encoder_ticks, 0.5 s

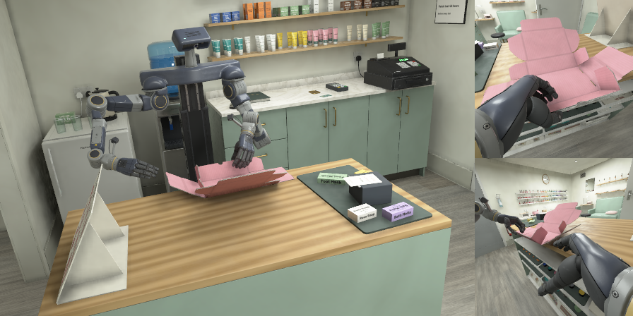R joints 69 93 -130 67 16 68 107, 483 -303 922, -12 79 -61, 85 40 34, 96, tips 15 -10 124, 21 102 125, 4 104 125, -13 105 122, -27 102 104. L joints 31 33 -45 102 35 -72 38, 544 60 915, 6 -57 -82, -100 -2 -6, 30, tips 15 -25 124, 21 -69 125, 4 -71 125, -12 -68 122, -28 -70 109. Torso joints 528. Base. Camera 2133 -307 1555, -91 22 -35, 27 96 -8
2829,3105,572,2805,2233,2822,3266,96,15,-10,124,21,102,125,4,104,125,-13,105,122,-27,102,104,2398,2420,1541,3212,2449,1228,2480,30,15,-25,124,21,-69,125,4,-71,125,-12,-68,122,-28,-70,109,528,0,0,2048

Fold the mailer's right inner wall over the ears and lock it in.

2828,3104,572,2805,2233,2823,3266,96,15,-10,124,21,105,124,4,105,125,-12,105,122,-28,103,103,2384,2445,1550,3188,2463,1213,2494,16,15,-31,124,21,-60,125,4,-61,125,-12,-60,122,-27,-62,109,528,0,0,2048
